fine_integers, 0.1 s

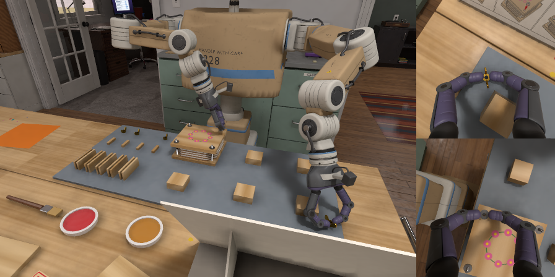R 318 46 82, -11 41 -91, 97 25 0, 12, tips 0 -17 130, 0 12 131. L 599 381 14, 42 28 -86, 55 -84 0, 9, tips 0 14 130, 0 -11 130. Base. Camera 1066 228 482, -82 -26 -50, -30 95 0
31842,4623,8225,-16968,-21920,-3775,1197,0,-1651,13012,0,1207,13064,59881,38131,1442,-27732,-8271,-7514,856,0,1414,12974,0,-1102,12978,0,0,0

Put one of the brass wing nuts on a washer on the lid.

31755,4620,7995,-16968,-21924,-3778,0,0,-1368,12803,0,799,12856,59830,38114,2245,-27733,-8280,-7517,0,0,1148,12858,0,-737,12801,16,15,0
